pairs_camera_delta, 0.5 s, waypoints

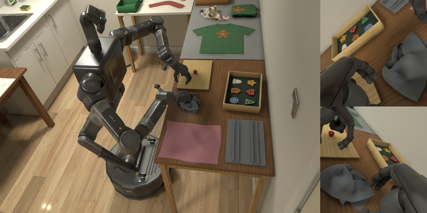R 136 -27 1542, 21 47 86, 78 -60 14, 44, tips 15 17 124, 24 76 126, 6 76 125, -10 40 66, -21 39 59. L 138 -160 1684, 6 67 74, -97 -13 20, 46, tips 15 -17 125, 24 -77 125, 6 -77 125, -10 -40 66, -22 -39 60. Base. Camera 1232, -14 -68 -72

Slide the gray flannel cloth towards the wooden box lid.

R: position x=+37 y=+7 z=+18 rotation rx=+10.2 ry=-9.4 rz=-30.0 grip=+1 thumb thumb_x=+0 thumb_y=+0 thumb_z=+0 index index_x=+0 index_y=+0 index_z=+0 middle middle_x=+0 middle_y=+0 middle_z=+0 ring ring_x=+0 ring_y=+0 ring_z=+0 little little_x=+0 little_y=+0 little_z=+0 | L: position x=-3 y=+39 z=+8 rotation rx=-2.1 ry=-4.9 rz=-8.8 grip=+1 thumb thumb_x=+0 thumb_y=+0 thumb_z=+0 index index_x=+0 index_y=+0 index_z=+0 middle middle_x=+0 middle_y=+0 middle_z=+0 ring ring_x=+0 ring_y=+0 ring_z=+0 little little_x=+0 little_y=+0 little_z=+0 | base forward=+0 left=+0 turn_left=+0.0
